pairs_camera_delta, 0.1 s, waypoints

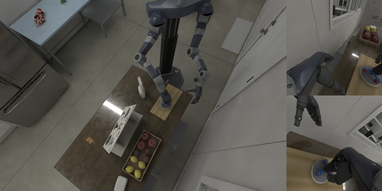R 211 33 1377, 5 38 92, 60 73 -33, 33, tips 15 14 124, 15 80 126, 6 43 74, -10 40 66, -21 39 59. L 421 14 1374, -56 40 73, -31 -91 26, 96, tips 15 12 123, 21 -106 124, 4 -106 125, -13 -107 122, -28 -104 102. Base. Camera 1425, -6 -39 -92

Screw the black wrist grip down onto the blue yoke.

R: position x=+1 y=+1 z=-2 rotation rx=-2.3 ry=-16.1 rz=-40.0 grip=+1 thumb thumb_x=+0 thumb_y=+0 thumb_z=+0 index index_x=+1 index_y=+0 index_z=+0 middle middle_x=+0 middle_y=+0 middle_z=+0 ring ring_x=+0 ring_y=-1 ring_z=-1 little little_x=+0 little_y=+0 little_z=-1 | L: position x=+0 y=+1 z=+0 thumb thumb_x=+0 thumb_y=+0 thumb_z=+0 index index_x=+0 index_y=+0 index_z=+0 middle middle_x=+0 middle_y=+0 middle_z=+0 ring ring_x=+0 ring_y=+0 ring_z=+0 | base forward=+1 left=+0 turn_left=+0.0
